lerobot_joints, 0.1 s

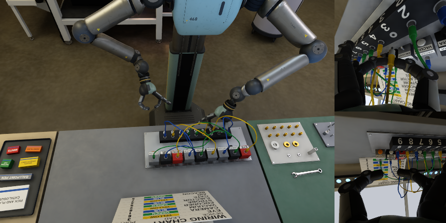R joints 27 69 -119 127 66 -27 -51, 338 -254 131, 79 20 -58, -24 97 1, 25, tips 0 -22 129, 23 103 129, 0 20 130, -23 100 132. L joints 68 42 -113 111 -22 -31 -1, 467 65 99, 34 -40 -85, 72 69 -4, 7, tips 0 15 129, 23 -78 145, 0 -10 131, -23 -77 146. Torso joints 845. Base. Camera 975 -278 1049, -56 9 -83, 9 99 5
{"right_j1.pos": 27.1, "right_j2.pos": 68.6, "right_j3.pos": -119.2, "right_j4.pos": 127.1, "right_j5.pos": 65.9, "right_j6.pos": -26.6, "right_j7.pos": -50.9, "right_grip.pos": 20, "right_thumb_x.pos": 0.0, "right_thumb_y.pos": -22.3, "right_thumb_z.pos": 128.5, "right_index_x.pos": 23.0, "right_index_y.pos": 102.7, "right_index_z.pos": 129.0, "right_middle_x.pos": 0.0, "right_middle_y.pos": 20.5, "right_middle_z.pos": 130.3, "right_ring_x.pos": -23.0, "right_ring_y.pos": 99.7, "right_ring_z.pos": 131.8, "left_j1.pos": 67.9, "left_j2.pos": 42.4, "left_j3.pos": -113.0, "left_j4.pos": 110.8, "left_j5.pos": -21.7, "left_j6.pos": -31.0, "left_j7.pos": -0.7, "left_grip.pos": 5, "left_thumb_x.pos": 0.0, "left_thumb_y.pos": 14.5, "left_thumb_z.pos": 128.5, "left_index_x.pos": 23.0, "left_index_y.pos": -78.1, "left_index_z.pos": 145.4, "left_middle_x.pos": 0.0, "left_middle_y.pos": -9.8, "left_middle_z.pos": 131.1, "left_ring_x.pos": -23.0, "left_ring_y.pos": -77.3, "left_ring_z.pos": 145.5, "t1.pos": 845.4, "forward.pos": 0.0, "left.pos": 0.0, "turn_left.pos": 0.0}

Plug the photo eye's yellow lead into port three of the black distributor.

{"right_j1.pos": 27.0, "right_j2.pos": 68.6, "right_j3.pos": -119.2, "right_j4.pos": 127.0, "right_j5.pos": 65.9, "right_j6.pos": -26.6, "right_j7.pos": -51.0, "right_grip.pos": 20, "right_thumb_x.pos": 0.0, "right_thumb_y.pos": -22.6, "right_thumb_z.pos": 128.3, "right_index_x.pos": 23.0, "right_index_y.pos": 103.4, "right_index_z.pos": 128.1, "right_middle_x.pos": 0.0, "right_middle_y.pos": 20.5, "right_middle_z.pos": 130.3, "right_ring_x.pos": -23.0, "right_ring_y.pos": 103.5, "right_ring_z.pos": 128.0, "left_j1.pos": 67.9, "left_j2.pos": 42.4, "left_j3.pos": -113.0, "left_j4.pos": 110.8, "left_j5.pos": -21.8, "left_j6.pos": -30.9, "left_j7.pos": -0.7, "left_grip.pos": 0, "left_thumb_x.pos": 0.0, "left_thumb_y.pos": -2.5, "left_thumb_z.pos": 117.3, "left_index_x.pos": 23.0, "left_index_y.pos": -78.1, "left_index_z.pos": 145.4, "left_middle_x.pos": 0.0, "left_middle_y.pos": 18.1, "left_middle_z.pos": 109.7, "left_ring_x.pos": -23.0, "left_ring_y.pos": -77.3, "left_ring_z.pos": 145.6, "t1.pos": 845.4, "forward.pos": 0.0, "left.pos": 0.1, "turn_left.pos": 0.0}
